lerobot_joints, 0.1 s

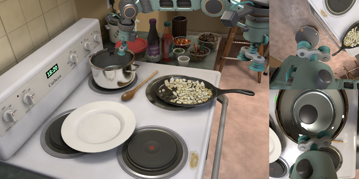R joints 123 24 -32 43 -34 -62 28, 665 -588 1078, 18 -10 -98, -50 -87 0, 40. L joints 158 -14 49 68 69 -82 -19, 458 -31 1278, 0 0 -100, 0 -100 0, 40. Torso joints 654. Camera 807 414 1583, -14 -80 -58, -97 22 -7
{"right_j1.pos": 123.3, "right_j2.pos": 23.7, "right_j3.pos": -31.6, "right_j4.pos": 42.8, "right_j5.pos": -34.2, "right_j6.pos": -61.7, "right_j7.pos": 27.8, "right_grip.pos": 100, "left_j1.pos": 158.0, "left_j2.pos": -13.8, "left_j3.pos": 48.8, "left_j4.pos": 68.3, "left_j5.pos": 69.2, "left_j6.pos": -81.6, "left_j7.pos": -19.2, "left_grip.pos": 100, "t1.pos": 654.4}

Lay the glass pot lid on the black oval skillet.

{"right_j1.pos": 123.1, "right_j2.pos": 23.6, "right_j3.pos": -32.0, "right_j4.pos": 43.3, "right_j5.pos": -34.2, "right_j6.pos": -60.7, "right_j7.pos": 27.7, "right_grip.pos": 100, "left_j1.pos": 158.0, "left_j2.pos": -13.8, "left_j3.pos": 48.7, "left_j4.pos": 68.3, "left_j5.pos": 69.2, "left_j6.pos": -81.7, "left_j7.pos": -19.2, "left_grip.pos": 100, "t1.pos": 654.4}
